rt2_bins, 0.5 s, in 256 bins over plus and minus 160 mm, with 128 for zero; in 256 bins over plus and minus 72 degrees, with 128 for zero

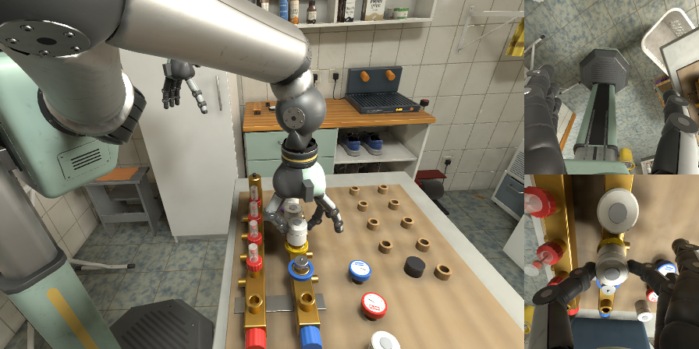R 209 -548 119, 1 0 -100, 70 -71 0, 33, tips 0 -26 144, 23 78 145, 0 24 146, -23 77 145. L 408 -47 239, 0 0 -100, 0 -100 0, 126, tips 0 76 145, 23 -74 147, 0 -74 147, -23 -74 147. Base. Camera -152 -726 482, 70 49 -52, 56 -83 -4

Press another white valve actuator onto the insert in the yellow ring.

0 127 128 119 128 128 128 219 128 128 128 128 128 128 128 128 128 128 128 128 128 128 128 128 128 128 0 128 128 128 128 128 128 128 128 128 128 128 128 128 128 128
